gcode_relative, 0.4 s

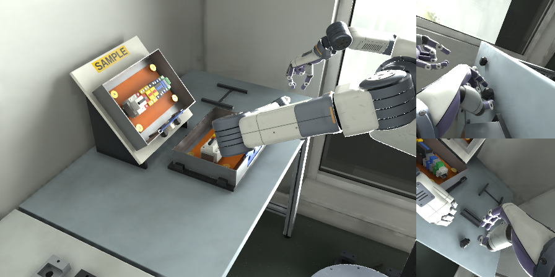R 500 -200 137, 0 0 -100, 94 34 0, 20, tips 15 29 125, 24 64 125, 6 64 125, -10 40 66, -21 39 59. L 494 -87 19, 49 -16 -86, 3 99 -16, 21, tips 14 -22 124, 15 -72 125, 6 -43 75, -10 -40 66, -21 -39 60. Base. Camera -140 972 837, 55 -60 -59, -73 -68 0

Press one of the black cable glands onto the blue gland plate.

T1 G91 G1 X0.0 Y0.0 Z0.0 A0.0 B0.0 C0.0 S20.5
T2 G91 G1 X0.3 Y0.2 Z-0.2 A0.0 B0.0 C0.0 S5.1
T2 M100 (thumb) 0.6 -10.9 -0.2
T2 M100 (index) 0.1 11.0 0.0
